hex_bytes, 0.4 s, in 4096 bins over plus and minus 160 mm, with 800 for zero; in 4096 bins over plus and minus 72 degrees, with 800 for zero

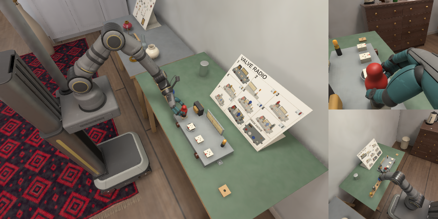R 64 735 533, 73 66 -20, -25 -1 -97, 29, tips 16 18 104, 20 60 105, 5 60 104. Base. Camera 835, -4 81 59, 100 5 0

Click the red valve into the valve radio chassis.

81B8017E2800800800D458027CF82780782081180281780B800800800
